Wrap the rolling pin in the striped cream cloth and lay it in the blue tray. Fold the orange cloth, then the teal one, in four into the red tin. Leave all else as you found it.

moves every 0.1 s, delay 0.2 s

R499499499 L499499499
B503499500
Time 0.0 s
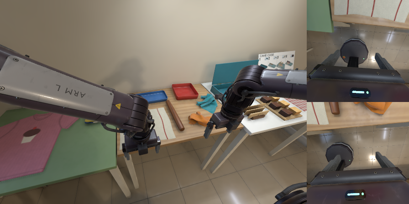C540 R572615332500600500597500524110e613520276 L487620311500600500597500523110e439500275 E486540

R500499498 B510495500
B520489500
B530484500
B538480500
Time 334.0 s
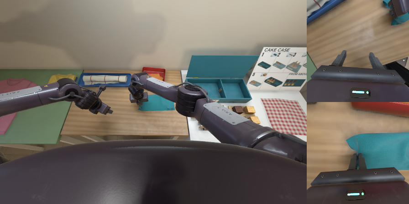C561 R476687350503599514600496509004e530586300 L427660327500597526586513451072e374558269 E500562

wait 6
R501502497
R501497498
R501490499
R502486499
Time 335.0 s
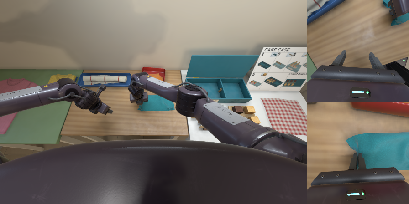C561 R476687350503599514600496509004e530586300 L427660327500597526586513451072e374558269 E500562

R502486498
R502491498
hold
hold
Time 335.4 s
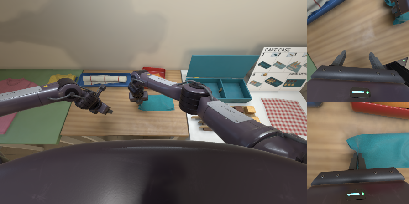C561 R476682350503599514600496508004e534585302 L427660327500597526586513451072e374558269 E500562

R501499499
R502497499
R507487499501500504500
R515476499502500508500e546498512
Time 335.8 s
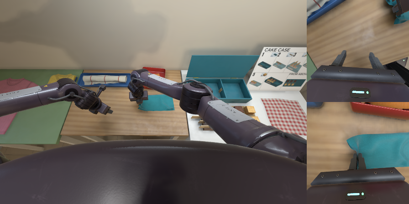C561 R476682350503599514600496508004e534585302 L427660327500597526586513451072e374558269 E500562

R525469500501500511500
R532468500501499513500
R537473501501499514500
R541480501501500513500
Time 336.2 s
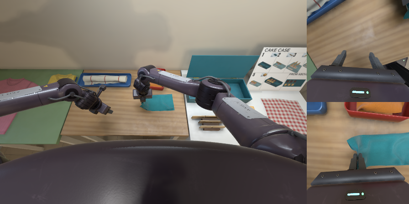C561 R484671350490598517599509509004e560585305 L428660327500597526586513451072e374558269 E500562

R543490502500500513500
R543500502499500513500e551498479
R543510502498499513500e540499479
R541520501497499512500e529502479
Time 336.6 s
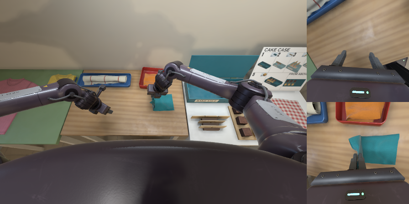C561 R502664351471594517596528509004e586584298 L427660327500597526586513451072e373558269 E500562

R536527501497499510500
R531531501497499509500
R524529501497500507500
R517523500498500504500
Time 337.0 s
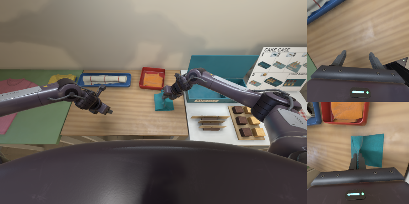C561 R518674352455589512589544509004e595586290 L427660327500597526586513451072e373558269 E500562

R508511499499500502500
R503503498
hold
hold
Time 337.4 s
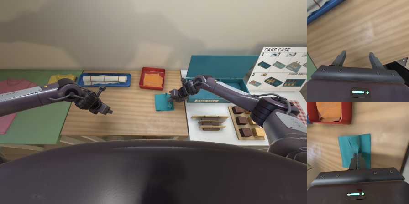C561 R524682353450586510586550508004e594588289 L427660327500597526586513451072e373558269 E500562

R500499499500500500526
hold
hold
hold
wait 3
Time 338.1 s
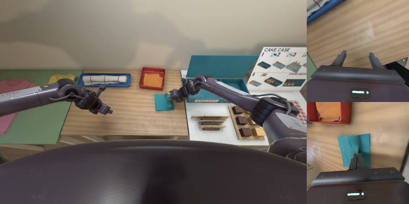C561 R524682353450586510587549508004e594588289 L427660327500597526586513451072e373558269 E500562

hold
hold
hold
hold
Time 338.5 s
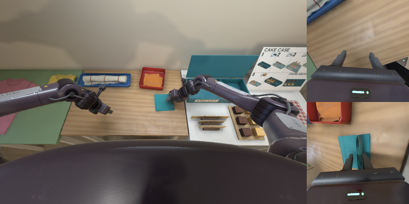C561 R524682353450586510587549508030e594588289 L427660327500597526586513451072e373558269 E500562

R505491498
R512479497
R516474496
R515476496
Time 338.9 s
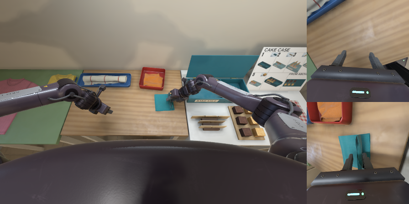C561 R527678352450586510587549508030e598586288 L427660327500597526586513451072e373558269 E500562

R510484497
hold
hold
R500499499
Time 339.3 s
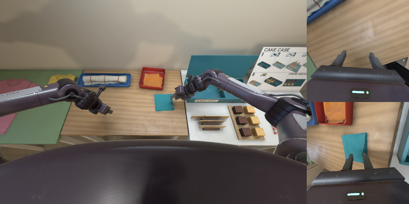C561 R531671352450586510587549508030e602583286 L427660327500597526586513451072e373558269 E500562

hold
R502498498501500499500 L505500500501499500464
R507496495502499497500 L517502503501496499500
R512492491503499494500 L530504507502494498500
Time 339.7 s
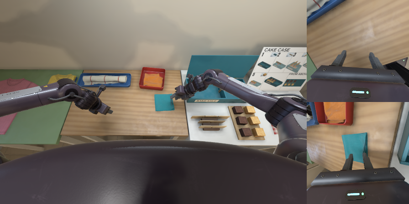C561 R531671351451586510587549508030e603583286 L428661327500597526587513452072e373558269 E500562

R516489489505499491500 L541506511503492498500
R519487488506498490500e515486492 L548507513503490497500e528517538
R520487487506498490500 L551507513503490497500e533519538
R520486488506498490500 L550507513503490497500e536519535
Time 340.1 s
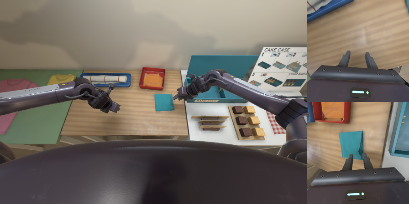C561 R537667347461591515592537513030e609578282 L444663332500596529592511463036e382565282 E500562

R519486487506498490500 L549508512503490496500e538519530
R518486487506498490500 L548508512503490497500e540521526
R518486487506498490500 L548507513503489497500e544520524
R519486487505499490500 L548507513503490497500e544518520
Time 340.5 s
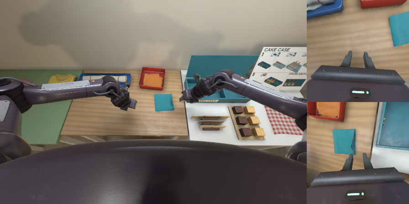C561 R546661342475594523596521518030e615573276 L466667338500594533597508478036e398573296 E500562

R519486487505499489500 L549507513504490496500e545518515
R518486487506498489500 L548508512503490496500e546517512
R518486487506498490500 L547507513503490497500e548515509
R517487489505498491500 L543506511503491497500e546512505
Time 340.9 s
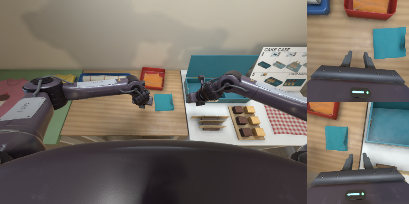C561 R554654337490594531598504522030e619568271 L488671344499593537600503495036e418581303 E500562

R513489491504499492500 L534505508503493498500
R507493493503499495500 L522503505502495498500
R502496496 L509501502
R499498499500500499500
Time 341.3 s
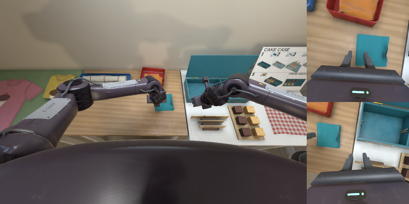C561 R560650333499593537597491524030e621565267 L503674349497592540600500506036e433586304 E500562

hold
L499499499
hold
hold
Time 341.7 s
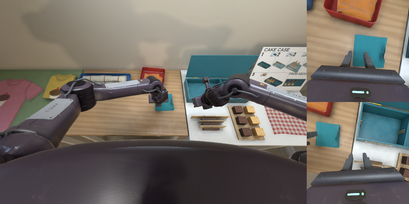C561 R560650333500593537597491524030e622565267 L504674349498591540600500507036e434586304 E500562

R499500498
hold
hold
hold
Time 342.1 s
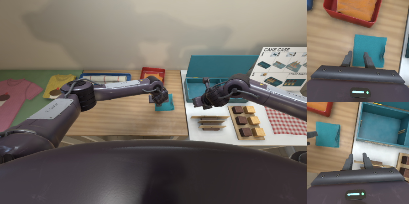C561 R560650333500593537597491524030e621565267 L504674349498591540600500506036e434586304 E500562

hold
L499509504501500498500
L499518508503501496500
L498521507503502495500
L498520505502501496500
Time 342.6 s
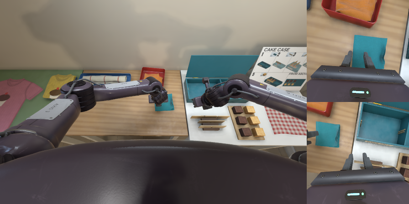C561 R560650333500593537597491524030e621565267 L504678351500591542600497506036e433587304 E500562

L498519502
L499515500501500499500e506502500
L499508499
hold
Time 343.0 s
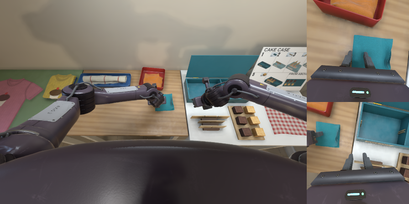C561 R560650333500593537597491524030e622565267 L504686353504590544600493505036e434588303 E500562

L499503499
hold
L499503499499500499490
L499504498500500499490
L499504498500500499490
